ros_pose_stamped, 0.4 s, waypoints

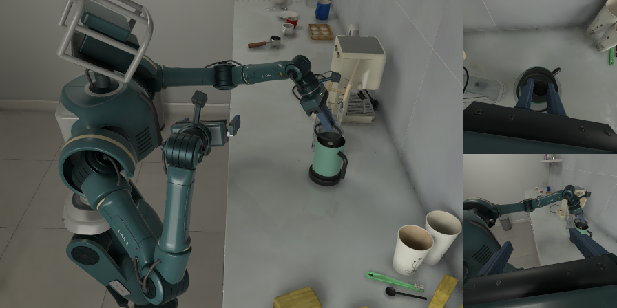R 323 -181 414, 19 93 -31, 97 -15 17, 110. L 673 121 207, 54 -19 -82, -35 -94 -1, 24. Base. Camera 375 -1028 986, -1 79 -62, 100 1 1
right_pose: {position: {x: 0.3225, y: -0.1812, z: 0.4137}, orientation: {x: -0.580, y: -0.566, z: -0.486, w: 0.327}}
right_gripper: {position: 0.1100}
left_pose: {position: {x: 0.6727, y: 0.1210, z: 0.2069}, orientation: {x: 0.939, y: -0.170, z: 0.294, w: 0.049}}
left_gripper: {position: 0.0241}
base: {forward: 0.0000, left: 0.0000, turn_left: 0.000}

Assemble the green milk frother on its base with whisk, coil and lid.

right_pose: {position: {x: 0.3223, y: -0.1814, z: 0.4133}, orientation: {x: -0.580, y: -0.566, z: -0.486, w: 0.327}}
left_pose: {position: {x: 0.6829, y: 0.1168, z: 0.1864}, orientation: {x: 0.939, y: -0.170, z: 0.294, w: 0.049}}
left_gripper: {position: 0.0000}
base: {forward: -0.0007, left: -0.0003, turn_left: 0.000}
